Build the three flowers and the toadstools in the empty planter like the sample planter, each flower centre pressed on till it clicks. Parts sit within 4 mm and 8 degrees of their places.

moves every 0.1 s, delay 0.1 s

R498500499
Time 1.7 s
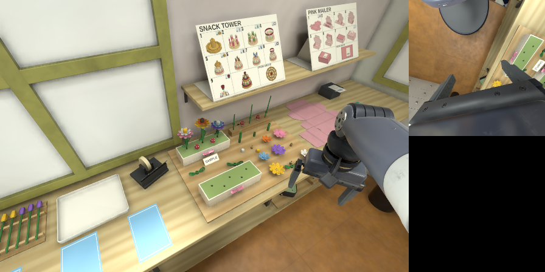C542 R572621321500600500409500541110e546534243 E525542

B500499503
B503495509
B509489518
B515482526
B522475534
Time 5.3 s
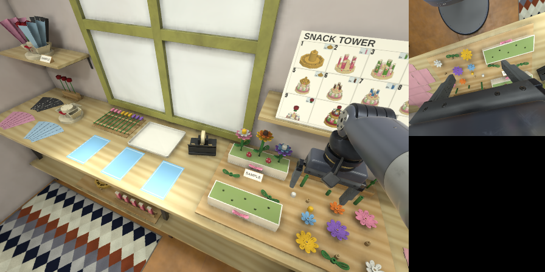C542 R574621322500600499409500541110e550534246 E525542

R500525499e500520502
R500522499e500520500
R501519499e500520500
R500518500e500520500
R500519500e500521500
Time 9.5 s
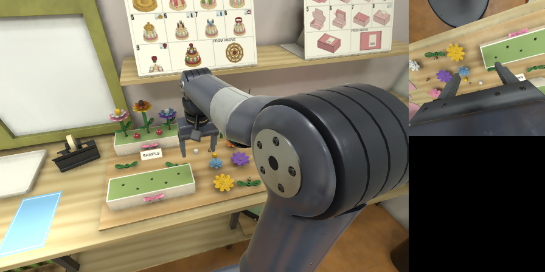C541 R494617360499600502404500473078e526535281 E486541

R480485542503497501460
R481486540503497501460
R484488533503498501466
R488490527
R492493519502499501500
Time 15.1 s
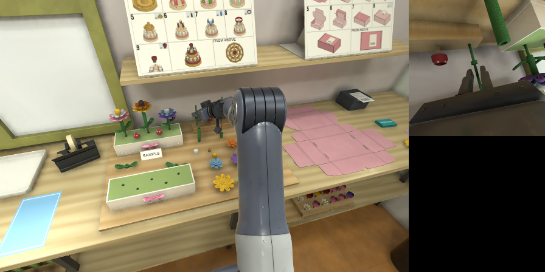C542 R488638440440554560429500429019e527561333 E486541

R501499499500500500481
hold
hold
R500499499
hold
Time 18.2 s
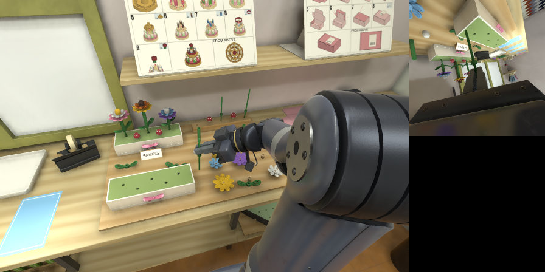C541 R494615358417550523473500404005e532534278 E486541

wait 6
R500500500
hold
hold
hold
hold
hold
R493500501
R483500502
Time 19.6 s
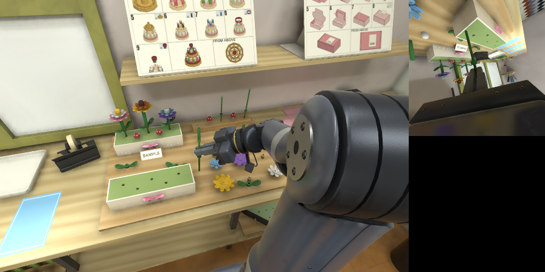C541 R493616358416550522474500403005e532534278 E486541

R472501504500500499500
R466502505
R467503505499501499500
R473504504
R483507502500500500500
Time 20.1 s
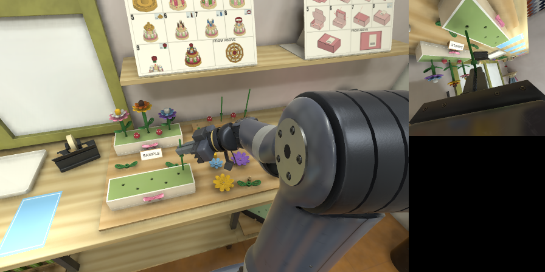C541 R479617360417552522474500403005e530534280 E486541

R492511501
R498510500
R500509500
R501507500
R501508500
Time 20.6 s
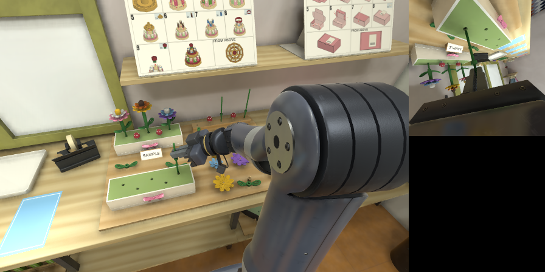C541 R474622360417552522474500403005e529535284 E486541

R501510500
R501512500
R500516500
R500519500
R500517500
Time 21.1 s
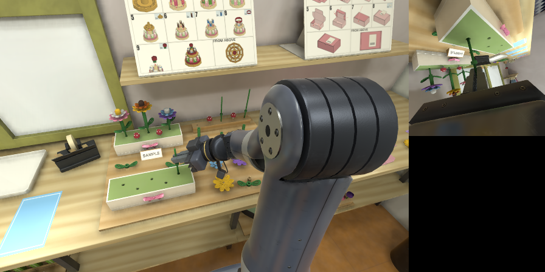C541 R474629360417552522474500403005e529536289 E486541

R501511499
R501505499
hold
hold
R500499500
R500498500
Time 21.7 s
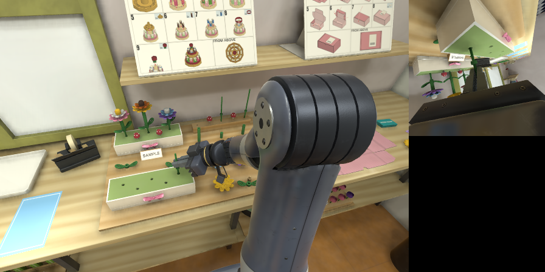C541 R474634360417552522474500403005e528537294 E486541

R500491500
R501482500
R501474499
R501470499
R502470499
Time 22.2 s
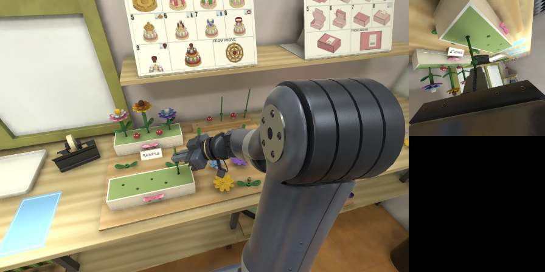C541 R474625360417552522474500404005e529536288 E486541

R506474499
R516484497
R526493496500500501500
R531498496
R531499496501500501500
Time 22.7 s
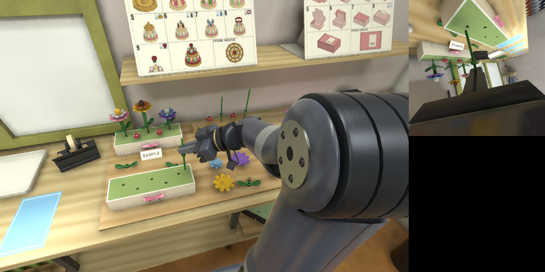C541 R482616359417551522474499404005e530534279 E486541

R525500496
R517500497
R511500498
R507500499500499500500
R504500500
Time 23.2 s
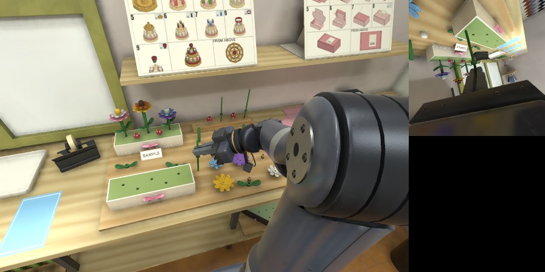C541 R492616358417550523474500404005e532534278 E486541

R502500500
hold
hold
hold
R492500501
R483500502
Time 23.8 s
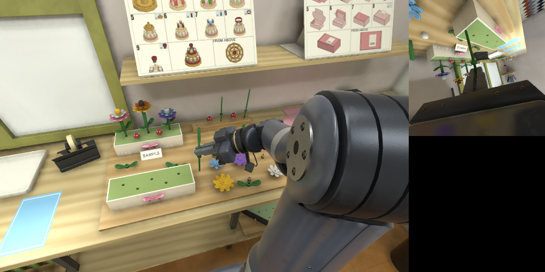C541 R493616358416550522474500403005e532534278 E486541

R473501504
R466502505500501500500
R467503505
R474504504
R484507502499500500500
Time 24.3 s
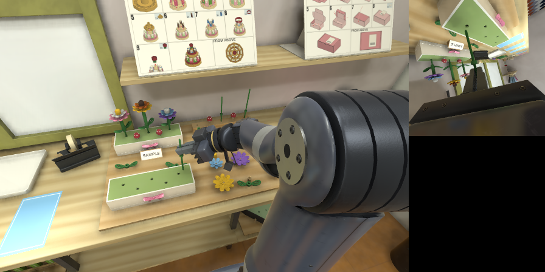C541 R479617360417551523474500404005e530534280 E486541

R493510501
R498511501
R500509500
R500507499
R501508499
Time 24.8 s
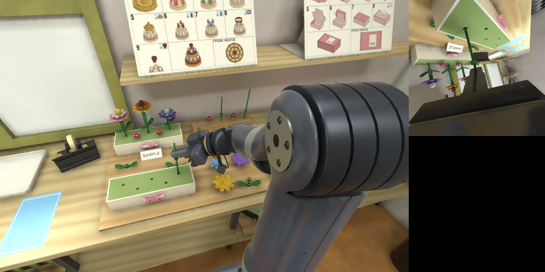C541 R474622360417551522474499404005e529535284 E486541

R501510500
R500512500
R500516500
R500519500
R501516500
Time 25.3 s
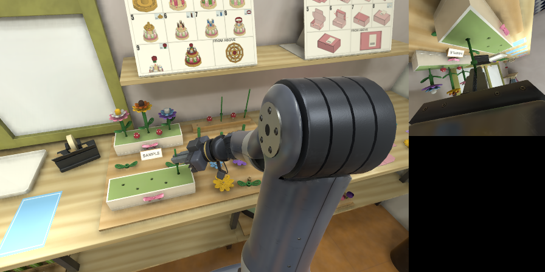C541 R474629360417551522474499404005e529536290 E486541

R501511500
hold
R500501500
hold
hold
R500499499501500500511
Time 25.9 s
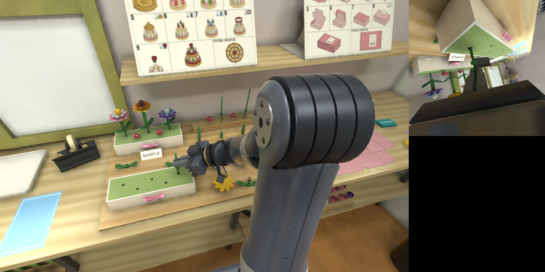C541 R474634360417551522474499404005e528538294 E486541

hold
R501500500
hold
hold
hold
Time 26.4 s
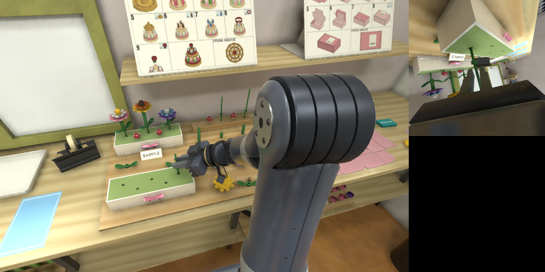C541 R474634360417551523474500404016e528538294 E486541

hold
hold
R508495498
R517490499
R522490506500502500500
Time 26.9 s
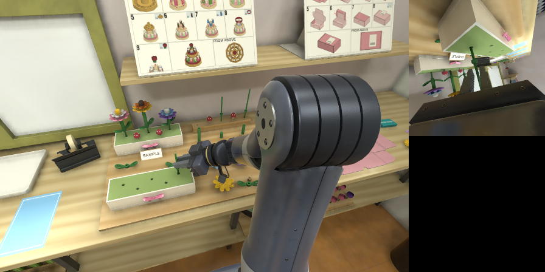C541 R476632360417551523474500404016e529537293 E486541

R522492514500504500500
R517495517500504500500
R513499518499503500500
R515500527499504500500
R519500536500507499506
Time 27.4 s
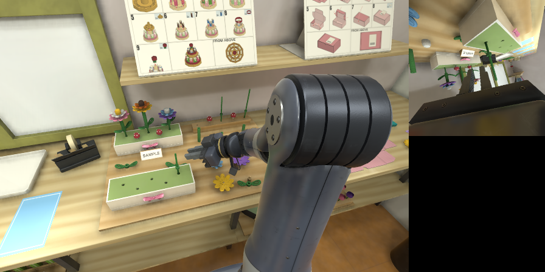C541 R486630368418551527468499405016e532537294 E486541

R523500544500508499500
R526499548500509499500
R527500549500509500500
R527499549500509500500
R526500549500509499500
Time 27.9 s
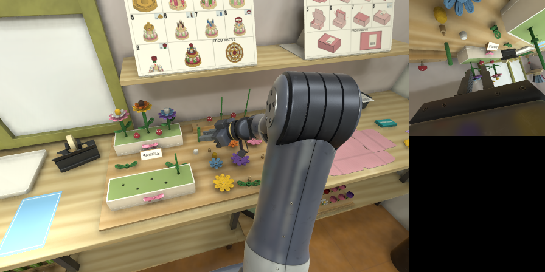C542 R499630393424552539454499411022e535542306 E486541

R526499549500510499500
R527499549500510500500
R527500549500510500500
R526502548500510499500
R526503548500510499500
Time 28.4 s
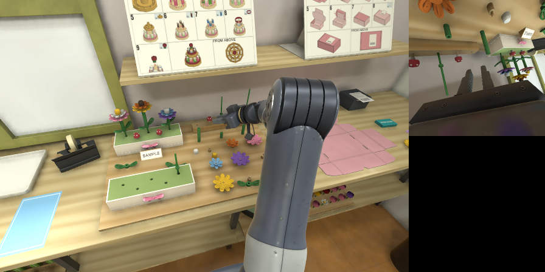C542 R511630418431553550441499419022e540550320 E486541

R523504543500508500500
R519505535501506500500
R514504525501505499500
R510503517500504500500
R506502510
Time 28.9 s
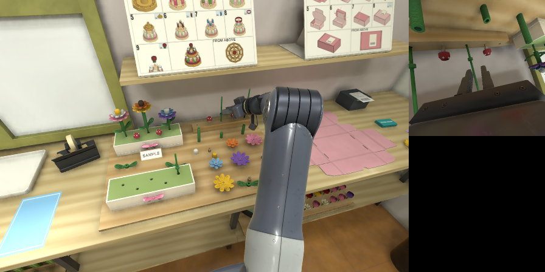C542 R523633440439554559430500428022e544561331 E486541

R504501506500501500500
R502500503
hold
hold
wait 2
R501499499
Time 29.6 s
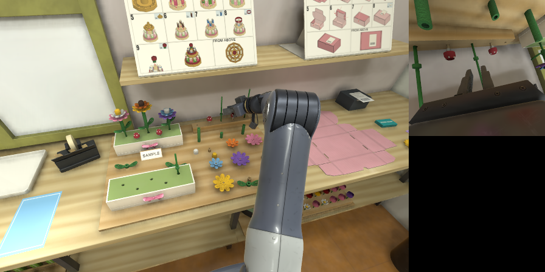C542 R524634443440554559429499429022e544563334 E486541

hold
hold
R500498498
hold
hold
hold
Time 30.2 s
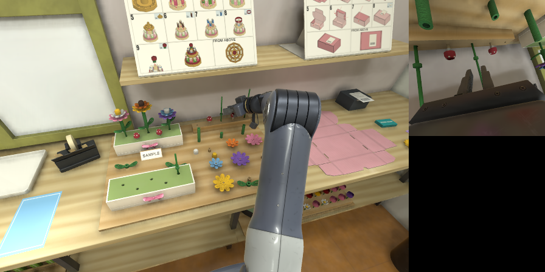C542 R525633442440554559429499429022e545563333 E486541

R493504505501501500497
R486508510501501499500
R484510512
R487509511
R493506506
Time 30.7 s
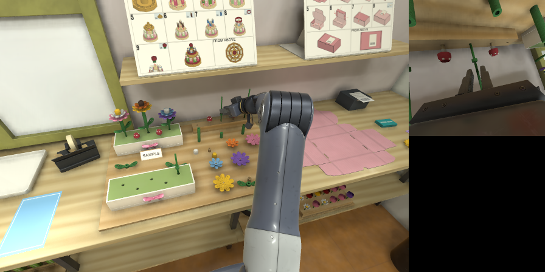C542 R520637446441554560429500430019e542566336 E486541

hold
R500499499
R500499499500500500481
hold
hold
hold
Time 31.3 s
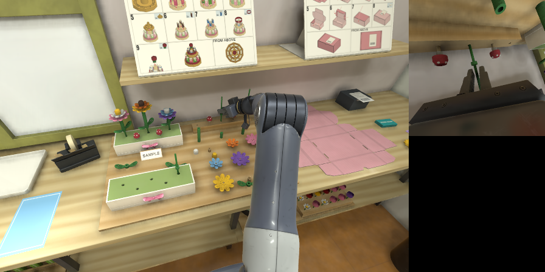C542 R518639448441554560429500430010e541567338 E486541

hold
hold
hold
hold
R500490499
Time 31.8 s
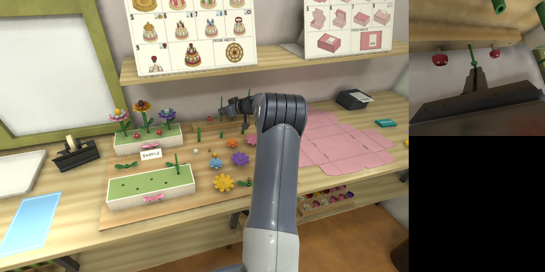C542 R518638448441554560429500430005e542567338 E486541

R500480499
R501475498
R501475495
R503481486
R506489474
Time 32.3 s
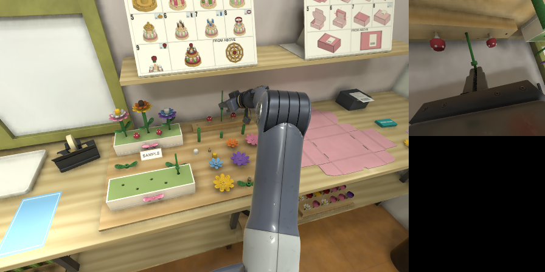C542 R518629447441554560429500430005e541564335 E486541

R509493461
R509493454
R501493457500498500500
R491494461500496500500
R479494463500493500500
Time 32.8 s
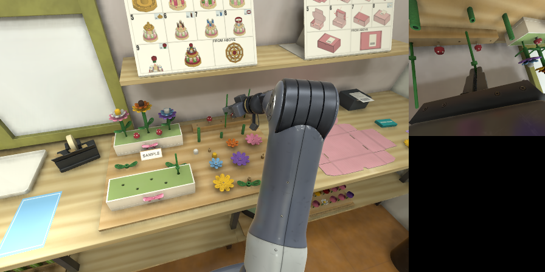C542 R521625428441554560429501430005e541551320 E486541

R468494463500490501500
R462494463500489501500
R460494461500488501500
R460493461500488500500
R460493461500489500500
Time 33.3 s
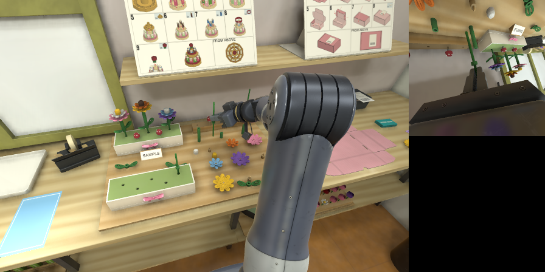C542 R507622410432553551440500420005e536543309 E486541

R461494461500489501500
R461494461500489501500
R461494461500488501500
R460494460500488501500
R460494460500487501500
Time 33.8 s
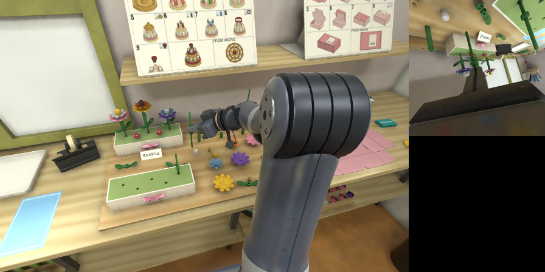C542 R485619389423552536458500409005e530539297 E486541

R461495461500486501500
R461496461500488501500
R461497461500490500500
R461497460500490500500
R463498462500491501500
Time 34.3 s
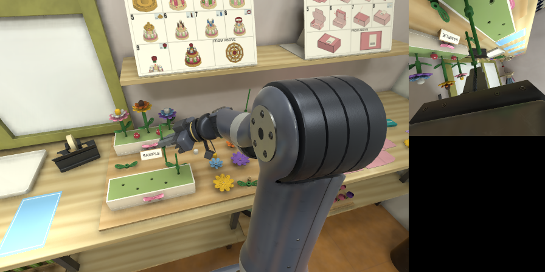C541 R461616365416551516481500402005e526536288 E486541

R468499466500491501500
R473499472500492501500
R480499480500494501500
R487499486500496501500
R493499491
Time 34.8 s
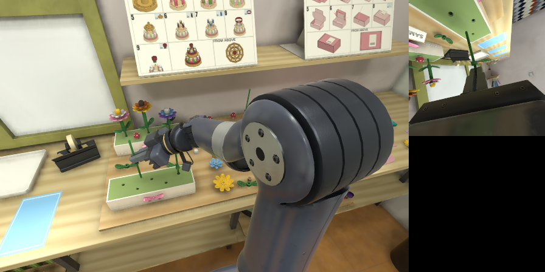C541 R445616348414550503496500400005e524535284 E486541

R496500495500498500500
R497500497
hold
hold
R501499500
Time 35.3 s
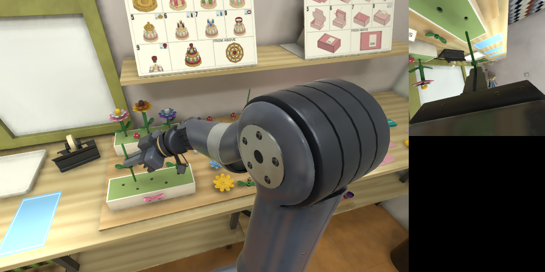C541 R442616345414550501499500400005e523535284 E486541

hold
hold
hold
hold
hold
R501500500
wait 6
R491500502
R481502503500500499500
R473504504500500498500
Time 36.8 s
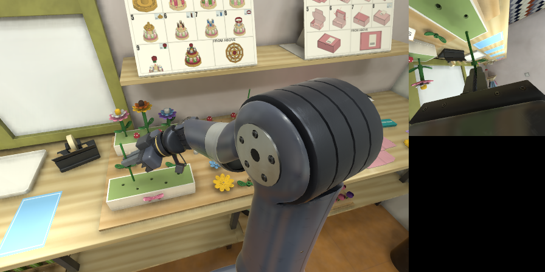C541 R441616346414550501499500400005e522536285 E486541

R471506504
R479509503500500499500
R490511502
R497510500
R500509500
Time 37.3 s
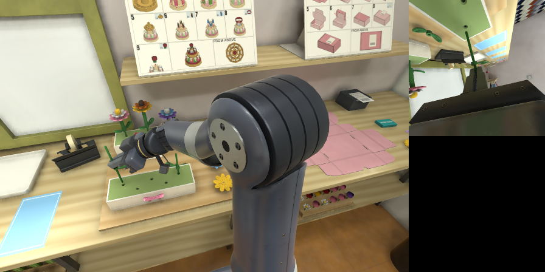C541 R429621347415553500500500400005e516538291 E486541

R501508500
R501508500
R501509500
R501512500
R501516500
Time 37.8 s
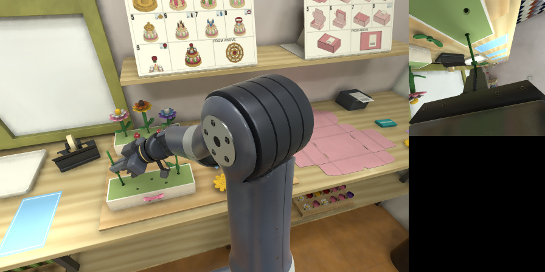C541 R428625347415553500499500400005e514539293 E486541

R501519500
R501516500
R501511500
R501505500
hold
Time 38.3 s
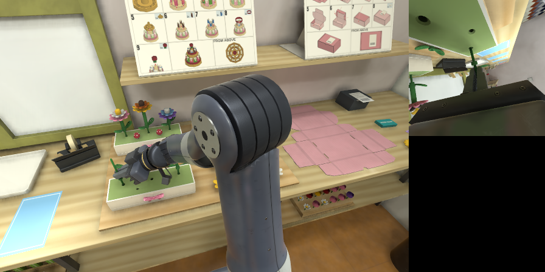C541 R429634347415553500500500400005e511541298 E486541

hold
hold
R500499500500500500511
hold
hold
hold
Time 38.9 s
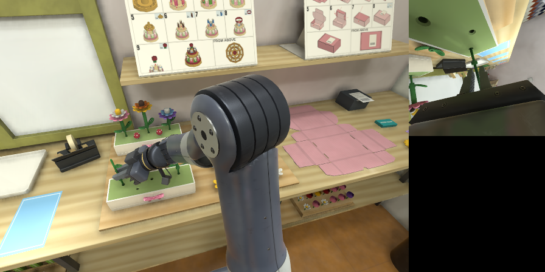C541 R428634347415553500500500400014e511541299 E486541

hold
hold
hold
R510494499
R520488500
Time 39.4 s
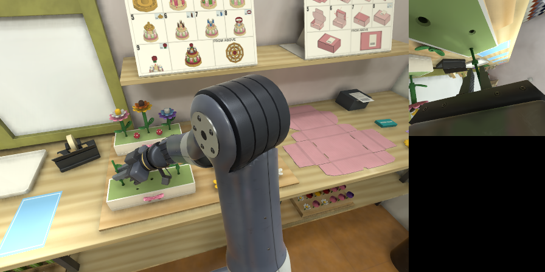C542 R429634347415553500500500400016e511541299 E486541

R529484503
R534483507500501500500
R533486513500504500500
R530490519500508499506
R533492528500512498500
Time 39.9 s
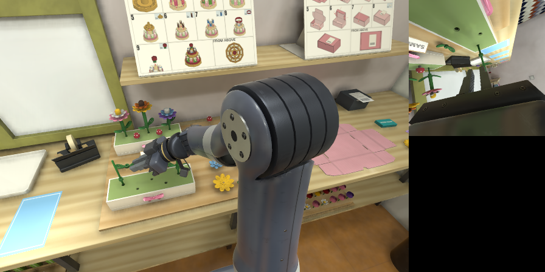C541 R443627351415553503497500400016e519538293 E486541

R539492535500514498500
R542493539500514498500
R543494540500514498500
R543495540499515498500
R544497540499515499500
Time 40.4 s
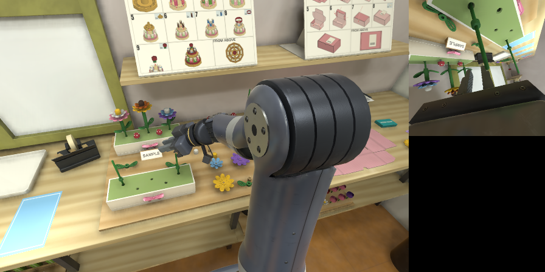C541 R466623372421556525470500405022e525537292 E486541

R543500539499515499500
R544502540499515498500
R544503540499515498500
R543504539499515498500
R543505539500515498500
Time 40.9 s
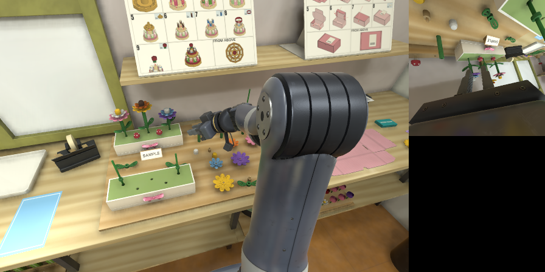C542 R489624394432559544445499416022e530539298 E486541

R544506539499515498500
R544506538499515498500
R544505538499515499500
R544506538499515499500
R544506539499515499500
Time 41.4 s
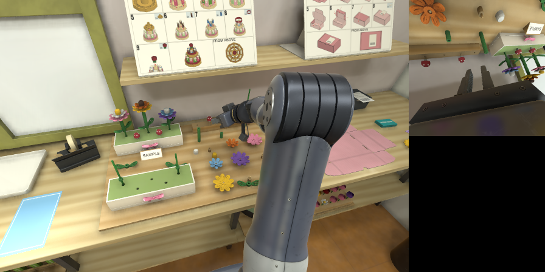C542 R511626413446561558426499433022e535543308 E486541

R544505538499515499500
R545505538499515499500
R544506537498514499500
R543506536498514499500
R539505533499514499500
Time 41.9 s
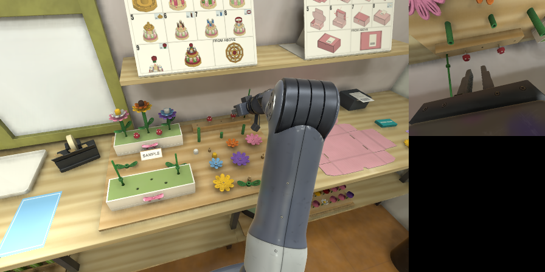C542 R537631436467564569410499457022e541551321 E486541

R534503527499512499500
R525502520500508499500
R516501513500506499500
R510501508
R506500504500502500500
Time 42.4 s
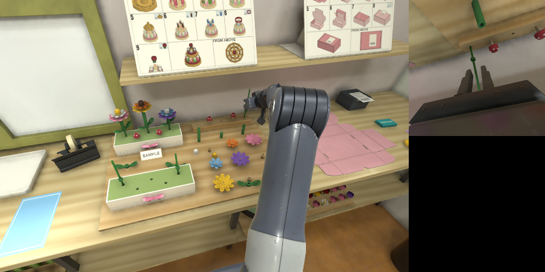C542 R551633448480566572404500473022e545559330 E486541

R504499502
hold
hold
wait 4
R499499499
hold
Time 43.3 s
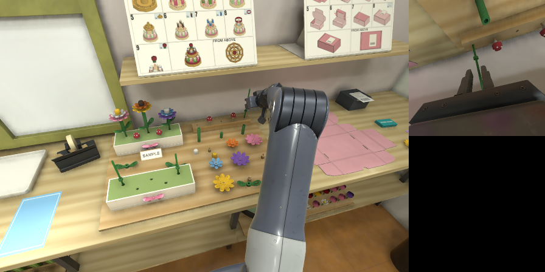C542 R552633450480566573403499474022e546561331 E486541

hold
hold
R497505505500501500497
R494511512
R493514515
R495512514
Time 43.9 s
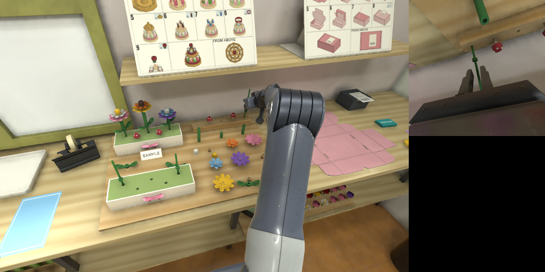C542 R551635452481566573403499475019e545563333 E486541

R497507508
R499501502
hold
R500499499500500499481
hold
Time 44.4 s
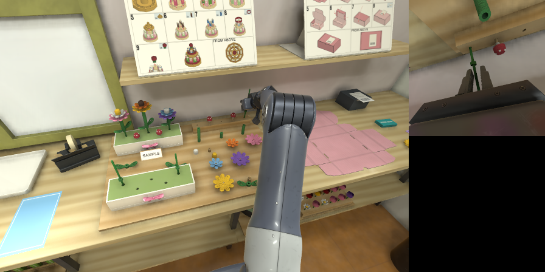C542 R549639456481566573403499475019e545567337 E486541

hold
hold
hold
hold
R501489499
R501480499
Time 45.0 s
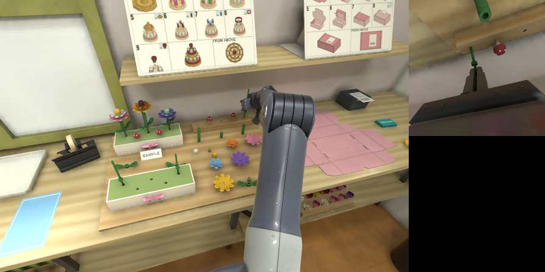C542 R549639456481566573403500475005e545567337 E486541

R501474497
R501475495
R503482485
R506489473
R508492460
